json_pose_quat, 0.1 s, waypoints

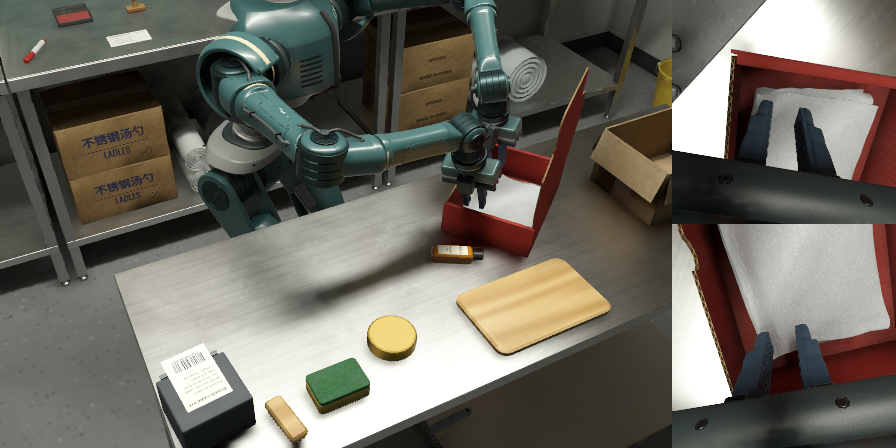R 528 -78 65, 11 28 -95, 99 0 12, 22. L 521 86 65, 11 21 -97, 99 -6 10, 22. Base. Camera 795 -1239 994, -35 67 -65, 89 46 0
{"right": {"position": [0.528, -0.078, 0.065], "rotation": [0.060, -0.694, -0.704, -0.142], "gripper": 0.022}, "left": {"position": [0.521, 0.086, 0.065], "rotation": [0.037, -0.719, -0.684, -0.114], "gripper": 0.022}, "base": [0.000, 0.000, 0.000]}

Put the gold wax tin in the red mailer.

{"right": {"position": [0.529, -0.078, 0.093], "rotation": [0.061, -0.694, -0.703, -0.143]}, "left": {"position": [0.517, 0.095, 0.094], "rotation": [0.037, -0.720, -0.683, -0.117]}}
